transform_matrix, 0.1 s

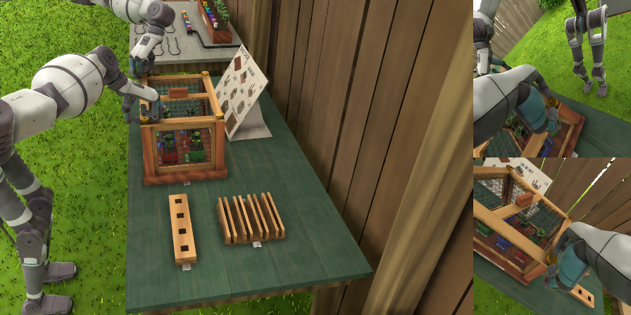R 539 -186 249, -1 -1 -100, 99 12 -1, 18, tips 24 31 133, 26 83 135, 9 56 79. L 541 168 254, 0 1 -100, 62 79 1, 18, tips 24 -30 133, 26 -83 135, 9 -55 82. Base. Camera 576 -1374 939, 18 80 -58, 98 -20 3
right matrix: -0.119 0.993 -0.013 0.539 0.993 0.119 -0.006 -0.186 -0.004 -0.014 -1.000 0.249; gripper: 0.018; thumb: 0.024 0.031 0.133; index: 0.026 0.083 0.135; middle: 0.009 0.056 0.079
left matrix: -0.787 0.617 0.003 0.541 0.617 0.787 0.010 0.168 0.003 0.010 -1.000 0.254; gripper: 0.018; thumb: 0.024 -0.030 0.133; index: 0.026 -0.083 0.135; middle: 0.009 -0.055 0.082
base: 0.000 0.000 0.000

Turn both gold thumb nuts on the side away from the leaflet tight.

right matrix: -0.448 0.894 -0.012 0.541 0.894 0.448 0.010 -0.185 0.014 -0.006 -1.000 0.251; thumb: 0.024 0.032 0.133; index: 0.026 0.084 0.135; middle: 0.009 0.055 0.086
left matrix: -0.968 0.250 0.005 0.542 0.250 0.968 0.003 0.169 -0.004 0.004 -1.000 0.254; gripper: 0.019; thumb: 0.024 -0.031 0.133; index: 0.025 -0.085 0.135; middle: 0.009 -0.055 0.089
